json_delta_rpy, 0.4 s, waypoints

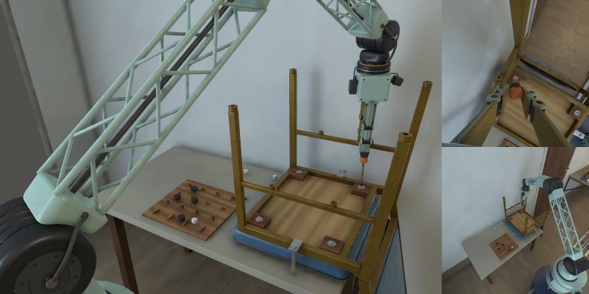R 458 -864 282, 6 -5 -100, -90 44 -8, 32. Base. Camera -447 -189 803, 87 -20 -44, -25 -97 -6

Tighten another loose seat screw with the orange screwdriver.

{"arm": {"position": {"x": 1.1, "y": -1.4, "z": -2.9}, "rotation": {"roll": 0.6, "pitch": -0.4, "yaw": -7.9}, "grip": 0.00}, "base": {"forward": 0.2, "left": 0.1, "turn_left": 0.0}}
